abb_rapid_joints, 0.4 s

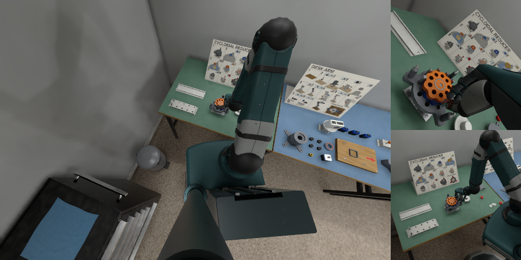R joints 13 46 135 -40 -2, 477 -79 133, 3 -3 -100, 98 -19 4, 1, tips 15 38 124, 24 54 126, 7 54 125. Torso joints 801. Base. Camera -4 169 926, 36 -2 -93, -7 -100 0
MoveAbsJ [12.6,46.3,134.6,-40.2,-1.8], vmax, fine, tool0;
g_MoveTo 1.1;
Set_thumb [15.1,38.2,124.2];
Set_index [23.8,54.1,125.6];
Set_middle [6.7,54.4,125.2];
Set_torso [800.9];
Set_base [0.0,0.0,0.0];

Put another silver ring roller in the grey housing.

MoveAbsJ [12.6,48.5,133.7,-41.5,-1.8], vmax, fine, tool0;
g_MoveTo 0.0;
Set_thumb [15.3,42.6,123.0];
Set_index [23.7,51.3,123.8];
Set_middle [6.5,51.5,123.8];
Set_base [-0.1,0.0,0.0];
